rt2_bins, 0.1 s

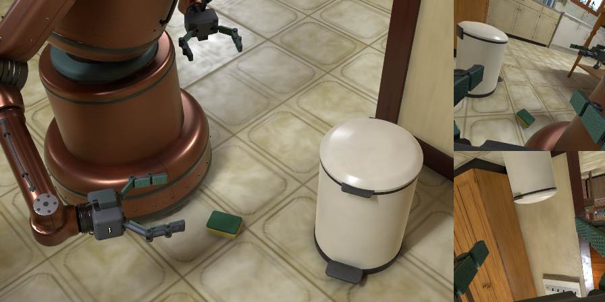R 253 -509 429, 92 37 -14, -38 93 -4, 138. L 300 71 402, 36 -93 -9, -93 -37 7, 138. Camera 472 -1329 1403, -8 70 -71, 100 6 -6

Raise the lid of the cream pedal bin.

0 128 128 121 128 128 128 0 128 128 121 128 128 128 0
